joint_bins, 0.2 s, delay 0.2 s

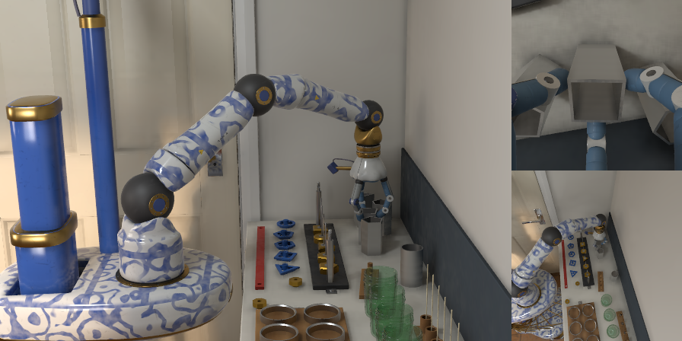R joints -36 50 -8 62 6 68 -18, 569 311 80, 1 0 -100, 69 73 1, 44, tips 0 -32 146, 27 16 147, -23 13 146. Torso joints 464. Base. Camera 326 -1632 720, -2 97 -26, 100 1 -3

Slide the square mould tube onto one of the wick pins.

128 125 128 125 127 135 128 51 128 128 128 128 128 128 129 128 128 128 128 128 128
